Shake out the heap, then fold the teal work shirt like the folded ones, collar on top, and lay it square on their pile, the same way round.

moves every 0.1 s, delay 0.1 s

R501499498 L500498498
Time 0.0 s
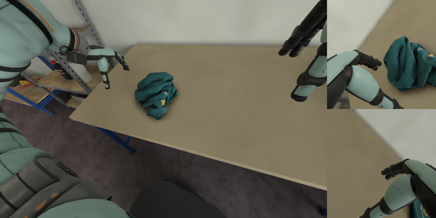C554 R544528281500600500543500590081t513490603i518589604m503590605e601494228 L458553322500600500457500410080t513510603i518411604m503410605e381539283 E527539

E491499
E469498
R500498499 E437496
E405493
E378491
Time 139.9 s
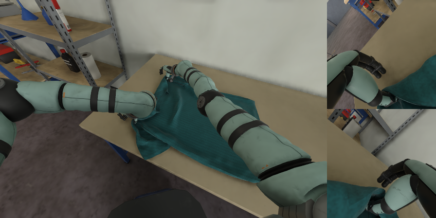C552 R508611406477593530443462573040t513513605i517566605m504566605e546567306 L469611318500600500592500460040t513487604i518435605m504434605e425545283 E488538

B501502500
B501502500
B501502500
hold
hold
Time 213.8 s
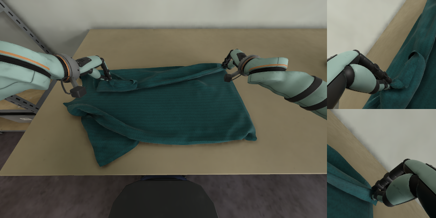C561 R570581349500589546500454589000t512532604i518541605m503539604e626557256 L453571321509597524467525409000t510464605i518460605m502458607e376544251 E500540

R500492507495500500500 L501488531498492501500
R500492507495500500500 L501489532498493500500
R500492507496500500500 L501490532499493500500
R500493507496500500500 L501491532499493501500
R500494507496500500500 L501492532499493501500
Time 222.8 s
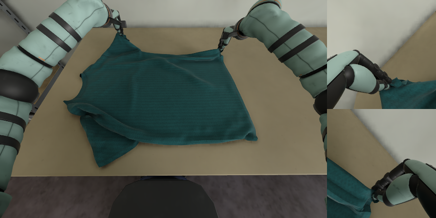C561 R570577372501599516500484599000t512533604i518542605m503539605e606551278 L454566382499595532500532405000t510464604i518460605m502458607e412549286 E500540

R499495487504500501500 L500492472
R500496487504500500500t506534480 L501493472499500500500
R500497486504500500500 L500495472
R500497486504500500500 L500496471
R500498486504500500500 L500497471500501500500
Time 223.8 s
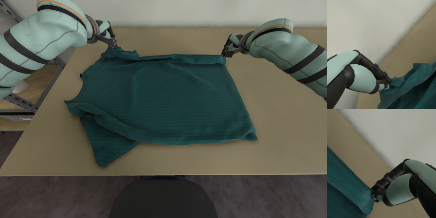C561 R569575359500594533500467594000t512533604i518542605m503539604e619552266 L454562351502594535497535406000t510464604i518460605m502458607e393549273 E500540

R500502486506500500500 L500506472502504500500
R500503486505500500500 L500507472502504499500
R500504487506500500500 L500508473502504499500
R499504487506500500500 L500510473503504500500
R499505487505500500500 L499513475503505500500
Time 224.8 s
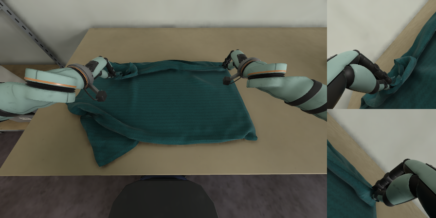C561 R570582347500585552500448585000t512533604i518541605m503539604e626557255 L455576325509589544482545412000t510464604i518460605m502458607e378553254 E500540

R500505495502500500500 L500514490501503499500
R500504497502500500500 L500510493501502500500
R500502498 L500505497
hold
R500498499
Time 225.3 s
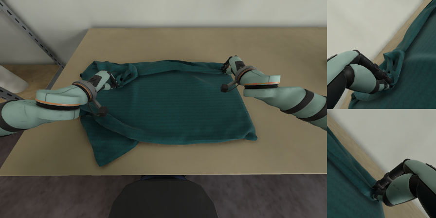C561 R569585345500583555500445583000t512533604i518542605m503539604e627560253 L455584321512588546478547415000t510464604i518460605m502458607e376556249 E500540

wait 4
L500498500
hold
hold
hold
R501499497 L499499496499502500500
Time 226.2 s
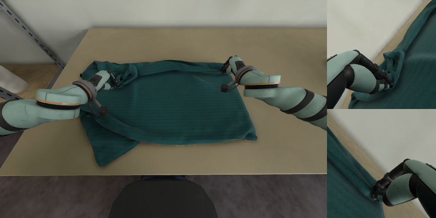C561 R569585345500583555500445583000t512533604i518542605m503539604e627560253 L455584322512588545478547414000t510464604i518460605m502458607e376556250 E500540

R503499496499500500500 L498499492498503501500
R503499495498500500500 L497499491497504502500
R503499496498500500500 L497499491497504501500
R502499497
L499499498
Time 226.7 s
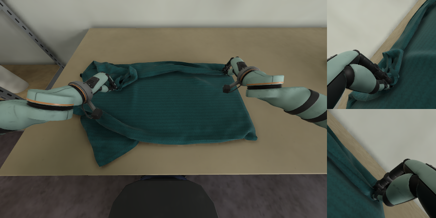C561 R571585344500585553500447585000t512533604i518542605m503539604e628559251 L454584318513590541473543414000t510464604i518460605m502458607e374552247 E500540

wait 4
Rt506533481i496475486 Lm503516490
Rt504525487i497483491m501495496 Lt506475487i498513493m502509493
Rt502507496i499499498m501506499 Lt504497497i499495500m501493499
Rt501494500i499511500m500512500 Lt503513500i500484501m501487499
Rt501491501i499514501m501514501 Lt503516500i500482501m501488498
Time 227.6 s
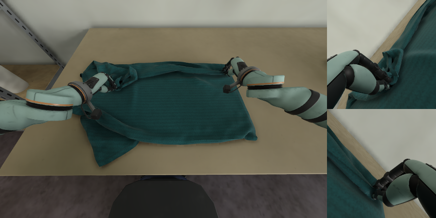C561 R571585343500585553500447585000t512533603i518544606m503543604e628558251 L454584318513590541473543414000t509464604i518458605m503454607e374551246 E500540

Rt501489501i499511499m500512501 Lt504517501i500483500m501488499
Rt501494501i500505500m500505501 Lt501508500i500493499m500494499
Rt500498500i500500499 Lt500502500i500499500m500498500
hold
Rm500499500
Li500501500
Rt500503500i500499500m500499500
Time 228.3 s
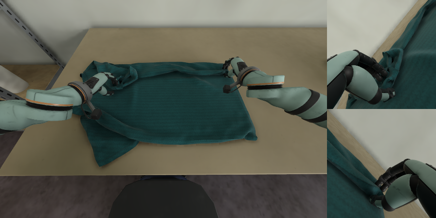C561 R571585343500585553500447585017t513525604i517554605m503554605e628559251 L454584318513590541473543414025t513479604i518442606m503442605e374551246 E500540

Rt501507498i500497499m500498499
Rt501508498i500496499m500497499 Lt500503500i500497500m500497500
R500496499499500500500t500502499i500500499m500501499 L500497498499500501500t500508500i500491500m500491500
R500493499497500500500t500491501i500507501m500507500 L500495497498500501500t500509500i500491500m500491500
R501490497495500500500t499484502i500512501m500511501 L499491496497501501500m500493500
R501489493493500500500m500510501 L499489494495503502500
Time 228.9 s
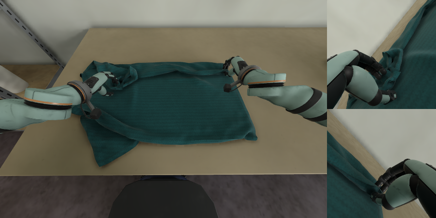C561 R571584343500586551500449586012t513529603i517553604m503554604e628557252 L453583317512591539472541413037t513485604i518435606m503435605e374550247 E500540

R500490489492500500500 L500488491494504502500
R500492487490500500500m500502500 L500487491494504502500
R500489488489500500500 L500485494493504503500
R500486491489500500500 L501483497493504503500
R500484493490500500500 L501484498493503502500
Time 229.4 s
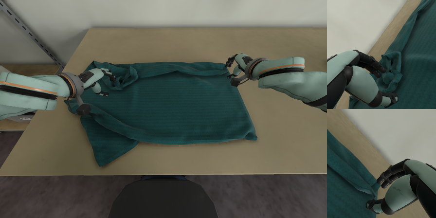C561 R571580338500593537500464593035t512516605i517563605m503564605e629549252 L453577314510595528465530411043t513488604i518433605m503432605e374541246 E500540

R500483495491500500500 L501485498494503502500
R500484496492500500500 L501486499495502502500
R500485498493500500500 L501488499496502502500
R500488499495500500500 L501491499497501501500
R500491499497500500500 L500493499498501501500
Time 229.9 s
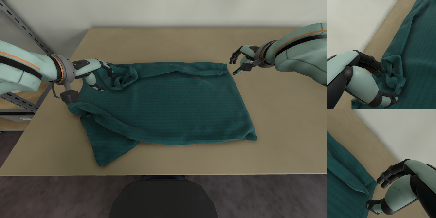C561 R571572335500598520500480598036t512515605i517563605m503564605e628543254 L454570313508598517459519411043t513488604i518433605m503432605e375537249 E500540

R500494499498500500500 L500496499
hold
hold
L502498503500502500500t500496500i500503500m500503500
L504498508499505500500t500494500i500505500m500505500
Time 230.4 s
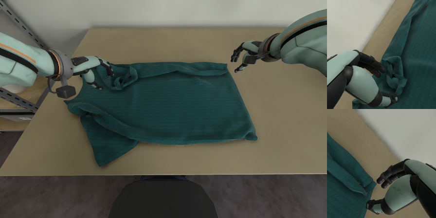C561 R571570335500599517500483599036t512515605i517563605m503564605e627542255 L454569313507599515458517411043t513488604i518433605m503432605e376536249 E500540

L505499513499508501500i500505500m500505500
L506499516499510502500t500499500i500502500m500502500
L507499518499512502500t500492499i500506499m500503499
L508498519499514502500t500499500i500502500m500502500
L508498518499514502500t500494499i500505499
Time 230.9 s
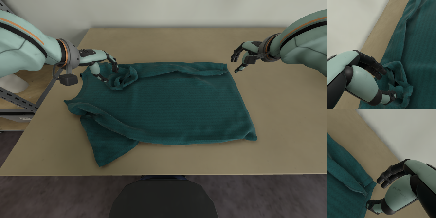C561 R571570335500599517500483599036t512515605i517563605m503564605e627542255 L457569321507599512444513418032t513483604i518438605m503437605e379540256 E500540

L508498518499514502500t501487497i500509498m500505499
L507498517499514502500t500502500i500499500m500501500
L507498515499514502500t500505501
L507499514498514502500m500498501
L506499513498514502500
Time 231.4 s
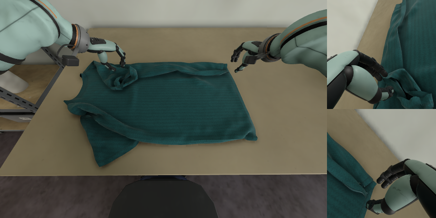C561 R571570335500599517500483599036t512515605i517563605m503564605e627542255 L461569331505600507423508437024t513478603i518442605m503441605e387545267 E500540

L506498512499514502500
L506497511499514502500
L505498510499514502500
L505499509499513502500
L504500508499512502500
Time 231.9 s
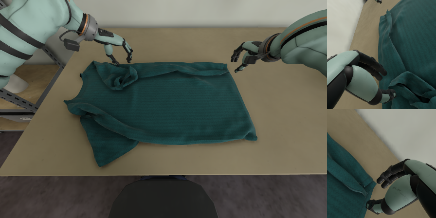C561 R571570335500599517500483599036t512515605i517563605m503564605e627541255 L464569338503600502408503460029t513482604i518440605m503440605e396547276 E500540

L504501508499511502500
L504510506499507501500
L503519504
L502521503
L501518502
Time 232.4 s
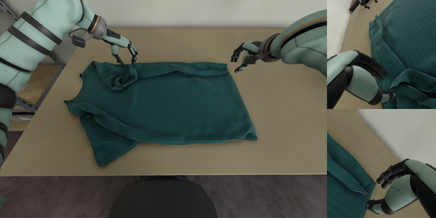C561 R571570335500599517500483599036t512515605i517563605m503564605e627541255 L467574342501600499403501475029t513482604i518440605m503440605e403550281 E500540

L501514500
L501510499
L500504499
L499500499
hold
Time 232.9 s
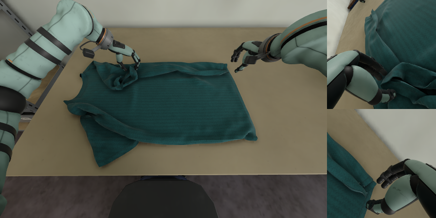C561 R571570335500599517500483599036t512515605i517563605m503564605e627541255 L467582343501600499403501475029t513482604i518440605m503440605e404554281 E500540

hold
Lt500497500i500502500m500503500
Lt500495500i500504500m500505500
Li500504500m500505500
Lt500496500i500504500m500505500
Lt500496500i500504500m500505500
Li500504500m500505500
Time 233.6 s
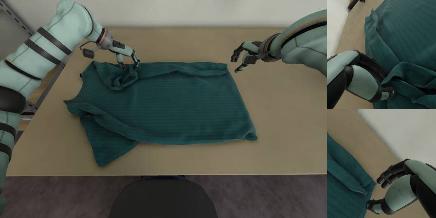C561 R571570335500599517500483599036t512515605i517563605m503564605e627541255 L467582343501600500403501475020t513477604i518444605m503445605e404554281 E500540

Lt500497500i500505500m500505500
Lt500496500i500505500m500505500
Li500505500m500506500
Lt499496500i500505500m500506500
Lt499496500i500505500m500506500
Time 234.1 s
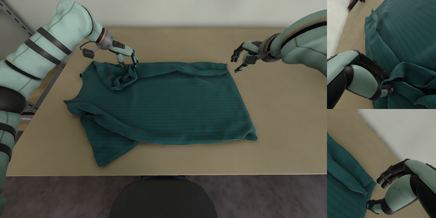C561 R571570335500599517500483599036t512515605i517563605m503564605e627541255 L467582343501600500403501475008t513472604i518450605m503452606e404554281 E500540

Lt500496500i500505500m500506500
Lt500496500i500505500m500506500
Lt500495500i500506499
Lt500495500i500506498m500503499
Lt500493500i500506498
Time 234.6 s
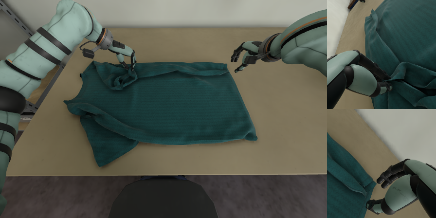C561 R571570335500599517500483599036t512515605i517563605m503564605e627541255 L467582343501600500403501475000t513469605i518456606m503460606e404554281 E500540

Lt501490497i499507498m501504498
Lt503476489i497515493m501508495
Lt505464480i496524487m502513492
Lt506461477i496525485m501513491
Li495524486
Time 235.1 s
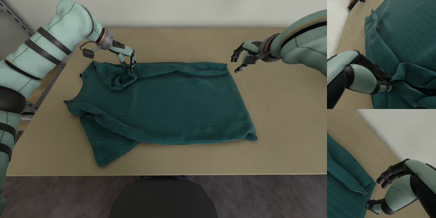C561 R571570335500599517500483599036t512515605i517563605m503564605e627541255 L467582343501600500403501475000t512468605i519459605m505461606e404554281 E500540

hold
hold
hold
L501495498502500501500
L502491496
L503488493503499500500
